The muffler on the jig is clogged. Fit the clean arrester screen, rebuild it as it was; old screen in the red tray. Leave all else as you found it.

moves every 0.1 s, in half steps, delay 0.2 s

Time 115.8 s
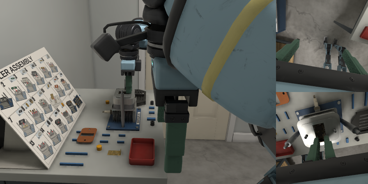C524 R492591455500600500504500600013e541546514 L511552322499600500501500600110e549533263

R502448494
R505442484e489468486
R512444457
R521456431
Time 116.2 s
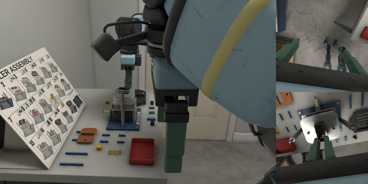C524 R493584455500600500504500600013e541544514 L511552322499600500501500600110e549533263

R526482415
R526504407
R526524407e462502450
R526534409e464504448
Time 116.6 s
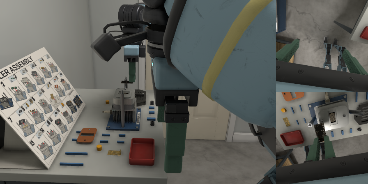C524 R496575444500600500504500600013e535539507 L511552322499600500501500600110e549532263

R524542413e466512447
R522548415e468516445
R522556419
R523562423
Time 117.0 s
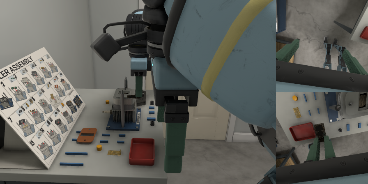C524 R502582422500600501504499600013e527540495 L511552322499600500501500600110e548533263

R521568431
R517574439
R512574455
R507566472
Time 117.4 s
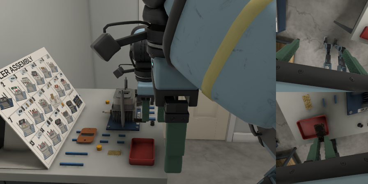C524 R508595406500600501504499600013e521546482 L510552322499600500501500600110e548533263

R503544488
R502524496
hold
R500502500
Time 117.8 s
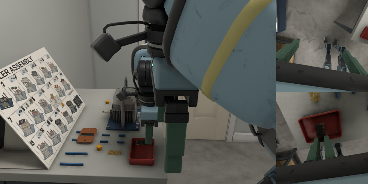C524 R510609399500600500504500600013e519553476 L510552322499600500501500600110e548533263

hold
hold
R498508504
R496518506500502500500
R498524506e502506504
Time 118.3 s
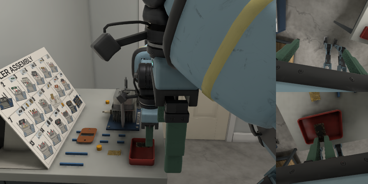C524 R510610399500600500504500600013e519554476 L511552322499600500501500600110e549533263

R500522502
R500520500
R500520500
R500518500
